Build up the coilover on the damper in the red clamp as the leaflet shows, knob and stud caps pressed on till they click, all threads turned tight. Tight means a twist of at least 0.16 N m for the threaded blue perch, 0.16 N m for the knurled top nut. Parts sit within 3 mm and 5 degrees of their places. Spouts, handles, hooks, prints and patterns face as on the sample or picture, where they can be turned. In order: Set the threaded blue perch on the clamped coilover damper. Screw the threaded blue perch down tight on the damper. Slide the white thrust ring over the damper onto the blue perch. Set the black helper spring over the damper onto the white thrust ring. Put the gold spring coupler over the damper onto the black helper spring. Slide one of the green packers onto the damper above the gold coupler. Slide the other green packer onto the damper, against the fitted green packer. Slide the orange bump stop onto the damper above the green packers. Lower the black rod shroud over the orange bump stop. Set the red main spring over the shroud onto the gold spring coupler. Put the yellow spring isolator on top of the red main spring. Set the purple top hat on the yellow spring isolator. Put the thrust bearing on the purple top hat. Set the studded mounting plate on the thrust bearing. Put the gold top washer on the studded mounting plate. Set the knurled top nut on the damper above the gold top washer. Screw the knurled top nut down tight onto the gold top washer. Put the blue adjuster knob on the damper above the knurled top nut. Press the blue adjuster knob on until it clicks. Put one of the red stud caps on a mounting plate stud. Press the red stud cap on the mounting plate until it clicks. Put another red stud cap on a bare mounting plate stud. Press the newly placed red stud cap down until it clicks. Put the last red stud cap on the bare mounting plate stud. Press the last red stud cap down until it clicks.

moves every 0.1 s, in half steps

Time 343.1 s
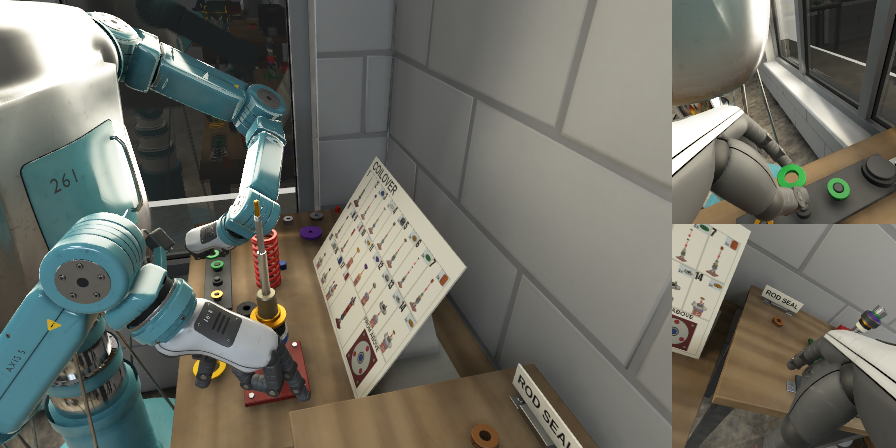C531 R476601332502599514599500484072t515488623i516605624m506544574e399602315 L432629441489584553598500520013t515473624i516434625m506456563e457568483

L506394479500480502500e518452518
L505392477502478502500
L505392477502478502500
L506392479500480502500
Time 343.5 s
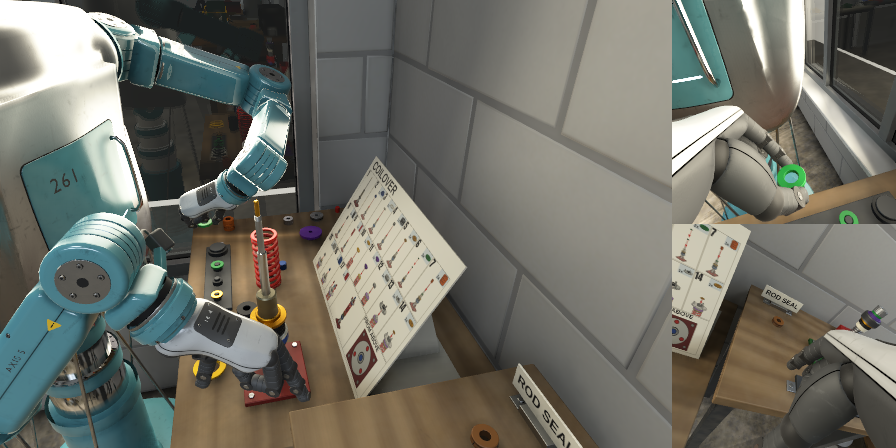C531 R476601332502599514599500484072t515488623i516605624m506544574e399602315 L433607437481584551594500535013t515473624i516434625m506455563e460558487

L508392479500480500500
L507392477500480500500e515448506
L507394475502478502500e514444502
L509396471502478502500
